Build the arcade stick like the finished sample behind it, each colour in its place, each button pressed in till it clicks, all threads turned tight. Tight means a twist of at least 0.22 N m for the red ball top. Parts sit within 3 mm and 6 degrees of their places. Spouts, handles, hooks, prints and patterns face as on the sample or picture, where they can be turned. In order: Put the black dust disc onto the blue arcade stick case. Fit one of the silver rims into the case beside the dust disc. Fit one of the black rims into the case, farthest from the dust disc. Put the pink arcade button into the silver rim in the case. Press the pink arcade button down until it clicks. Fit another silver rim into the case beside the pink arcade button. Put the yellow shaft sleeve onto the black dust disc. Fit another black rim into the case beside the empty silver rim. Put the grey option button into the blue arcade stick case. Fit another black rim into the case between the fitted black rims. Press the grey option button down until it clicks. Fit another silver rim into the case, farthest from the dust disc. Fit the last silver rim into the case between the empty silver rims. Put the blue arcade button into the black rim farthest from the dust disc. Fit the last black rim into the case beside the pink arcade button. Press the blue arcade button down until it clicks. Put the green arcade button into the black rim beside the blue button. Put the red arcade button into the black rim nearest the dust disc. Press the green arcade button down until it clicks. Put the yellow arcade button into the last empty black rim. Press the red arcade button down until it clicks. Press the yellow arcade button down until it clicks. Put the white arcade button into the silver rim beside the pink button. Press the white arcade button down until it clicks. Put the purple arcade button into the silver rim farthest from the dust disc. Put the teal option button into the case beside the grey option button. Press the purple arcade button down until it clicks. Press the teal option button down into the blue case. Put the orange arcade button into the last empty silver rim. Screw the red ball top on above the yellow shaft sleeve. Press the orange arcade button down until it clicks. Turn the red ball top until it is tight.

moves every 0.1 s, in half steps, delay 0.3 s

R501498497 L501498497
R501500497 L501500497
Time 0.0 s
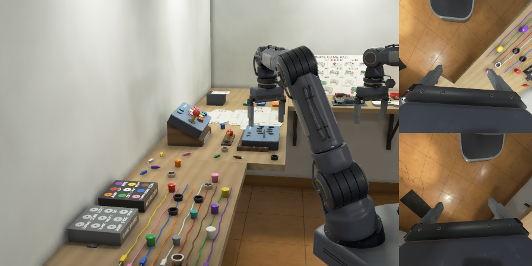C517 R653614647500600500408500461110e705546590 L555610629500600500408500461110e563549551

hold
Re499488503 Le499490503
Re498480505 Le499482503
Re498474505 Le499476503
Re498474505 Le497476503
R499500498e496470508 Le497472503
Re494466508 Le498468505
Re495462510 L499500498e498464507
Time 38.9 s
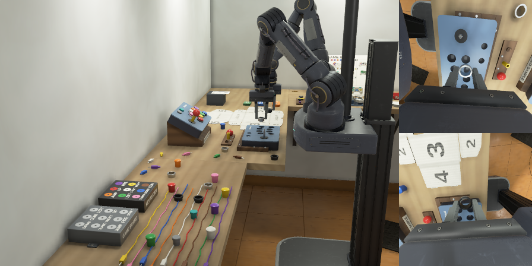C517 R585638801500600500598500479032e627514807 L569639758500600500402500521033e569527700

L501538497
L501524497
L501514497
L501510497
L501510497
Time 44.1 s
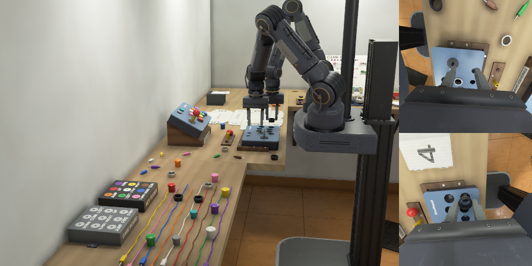C517 R586647784500600500598500480032e611517805 L558641736500600500402500521047e566524687

L452512396
L452512396
L452512398
L452510398
L452510396
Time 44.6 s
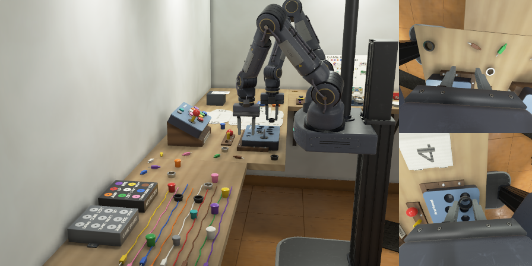C517 R585647784500600500598500480032e611517805 L546644710500600500402500521047e564523668

L452510398
L453512400
L452512396
L452512398
L453512400
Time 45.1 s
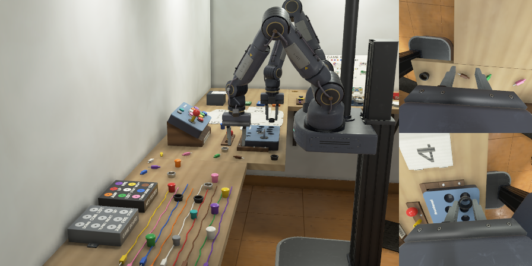C517 R585647784500600500598500480032e611517805 L533647683500600500402500520047e565525651

L453514400
L453514400
L454516404
L459516411
L467512429
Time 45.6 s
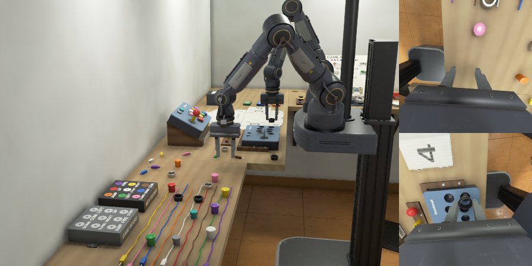C517 R585647784500600500598500480032e611517805 L520651657500600500402500520047e565531637

L475508447
L486504471
L494502487
hold
L501498497500498500500
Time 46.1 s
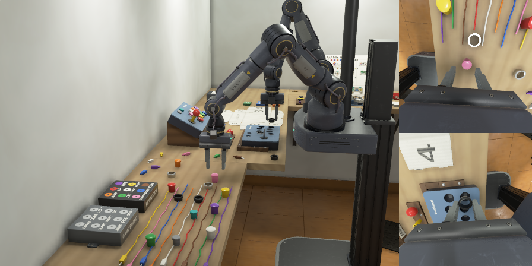C517 R585647783500600500598500480032e611517805 L510654638500600500402500520047e564539628

hold
hold
hold
hold
R503500501 L503498503
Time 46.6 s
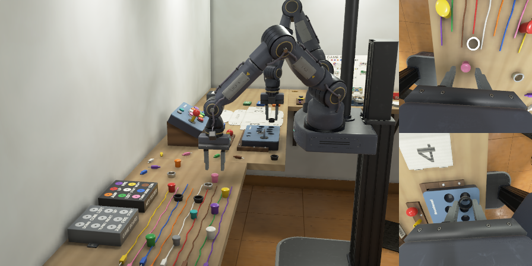C517 R585647783500600500598500480032e611517805 L510655637500600500402500520047e563540628

R503500503
L501498504
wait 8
R500506500 L503508503
R500512500 L504518505501500502500
R500518500 L502530506
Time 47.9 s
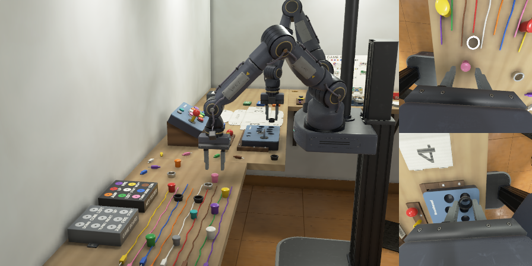C517 R586647784500600500598500480032e611517805 L510655638500600500402500520047e563539628

R500522500501500502500 L501534504
R502520499 L501524502
R503516501 L503512501500500500460
R504512501 L502504499498500501460
R503512501 L502500499498500501460
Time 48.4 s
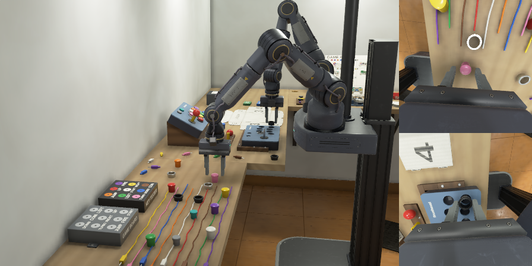C517 R585651784500600500598500480032e606519804 L510661638500600500402500520047e561543628

R503512501 L503498501500500500460
R500514500 L503498501500500500472
R500518500
R503520501
R503514501
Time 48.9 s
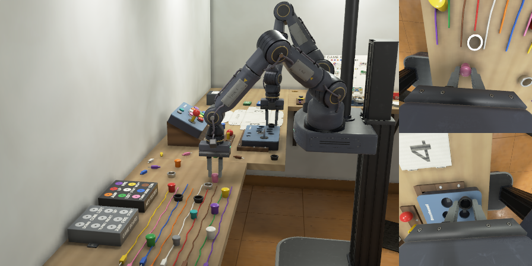C517 R585654784500600501598500480032e601521803 L510662638500600500402500520027e560543628

hold
R501500502
hold
hold
hold
hold
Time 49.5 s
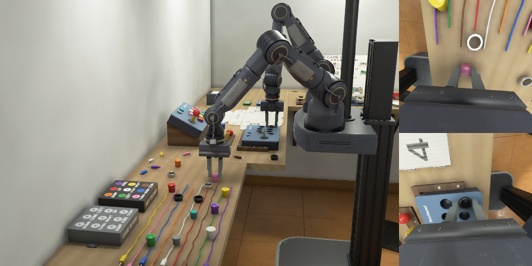C517 R585656783500600500598500480032e598522801 L510662638500600500402500520027e560544628

R501500502500500500510
R501500502500500500506
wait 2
R503498501
R504494499
R504490499
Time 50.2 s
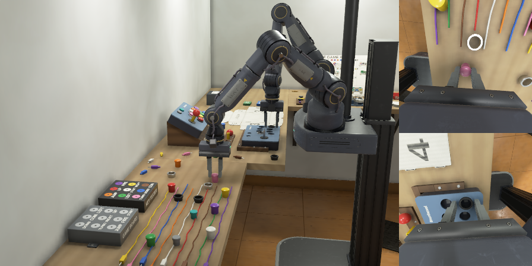C517 R585656784500600500598500480039e598522802 L510662638500600500402500520027e560544628

R501488502
R501490504
R501494504
hold
hold
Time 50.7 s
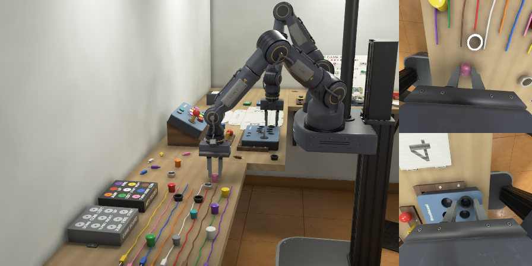C517 R585654784500600500598500480038e600521803 L510662638500600500402500520027e560544628

R503500501500500500478
hold
hold
hold
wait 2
R502504499
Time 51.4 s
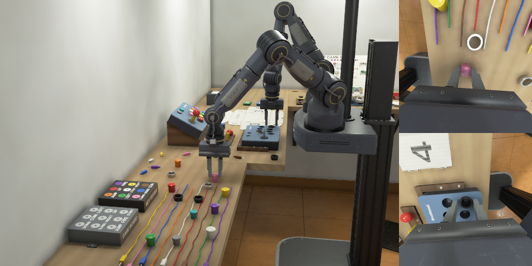C517 R585653784500600500598500480030e602521803 L510662638500600500402500520027e560544628

R500512500
R500520500
R503524501
R503528501
hold
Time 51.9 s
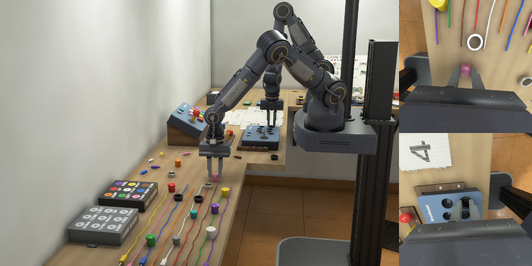C517 R585654784500600500598500480016e600521803 L510662638500600500402500520027e560543628

R501500502500500500500
hold
hold
hold
hold
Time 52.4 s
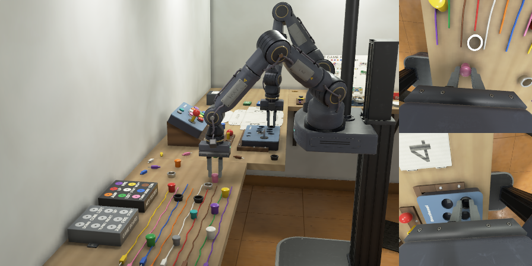C517 R585655784500600501598500480016e599521802 L510662638500600500402500520027e560544628

R502488499498500501500 L503484501
R499474503 L503470501
R485458518498500501500 L505452509
R467454534498500501534 L512446523
R449458554 L525452548
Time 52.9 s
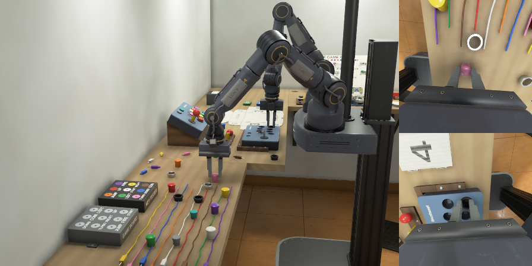C517 R585654784500600501598500480016e600521802 L510662638500600500402500520027e560543628

R434466565 L535466570
R427474570 L543476589
R430482568 L548478598
R445490555 L551480599
R459494540 L551482599
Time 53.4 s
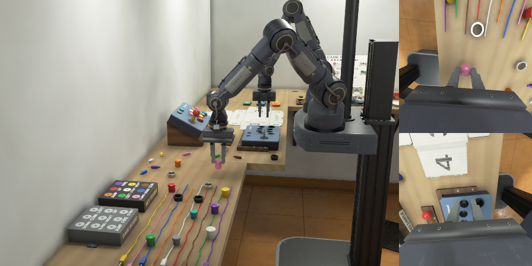C517 R575644794500600500598500480033e613519810 L514650647500600500402500520027e565534632

R476498523 L550484597
R491500511 L550484597
R499498504 L551486599
R501498502 L551488599
L551490599
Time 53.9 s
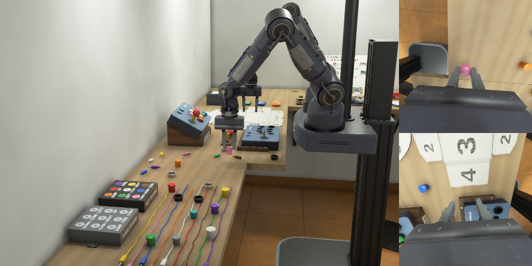C517 R561641807500600499598500480050e611523814 L527646673500600499402500520027e567526644

L552490601
L551492599
L552492601
L549492599
L550492601
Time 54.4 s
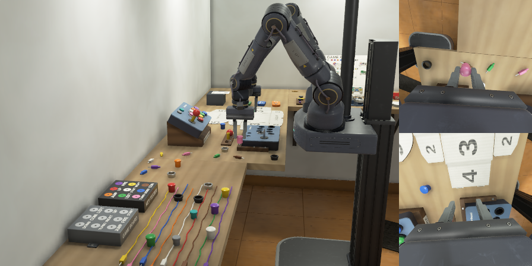C517 R561641807500600500598500480050e611523815 L540643699500600499402500520027e566522658

L550494597
L550494597
L552494601
L551496599
L549502593502502499500
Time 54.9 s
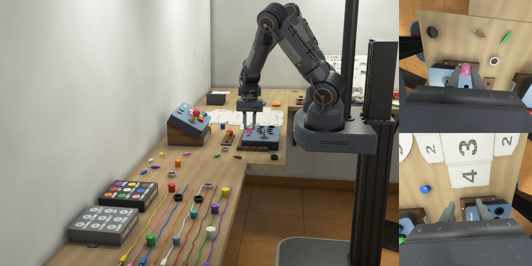C517 R561641808500600500598500480050e611523814 L552641725500600499402500520027e566522677

L544510584
L534512567
L525510548
L516506528
L508502512
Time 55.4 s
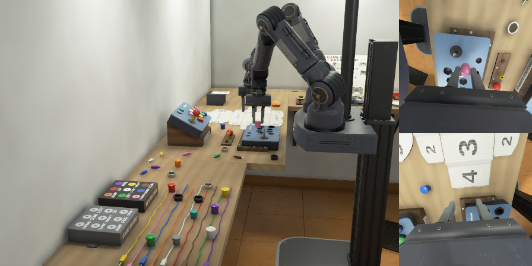C517 R561641808499600500598500480050e611523814 L565641750500600500402500520027e568525696

L503500503
hold
hold
hold
hold
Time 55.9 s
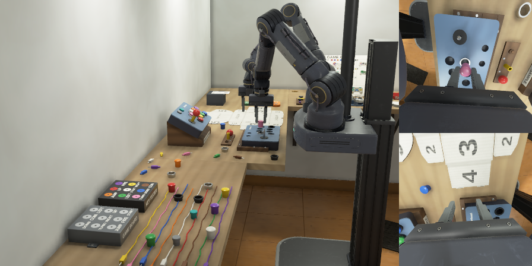C517 R561641808499600500598500480050e611523814 L568643757500600500402500520027e569528703

R501498497
R501498496 L500500494
hold
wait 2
R501498497
hold
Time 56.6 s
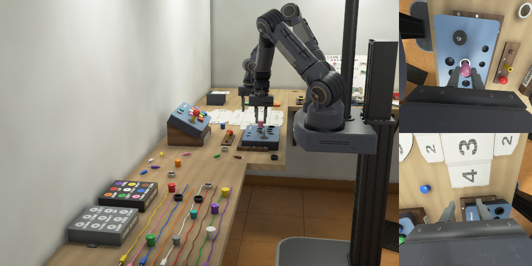C517 R561641807500600499598500480050e611523814 L568643757500600500402500520027e569528703

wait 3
L504504499
L504512499
L504518499
L502520499
L502518499
L501516497
L501512497
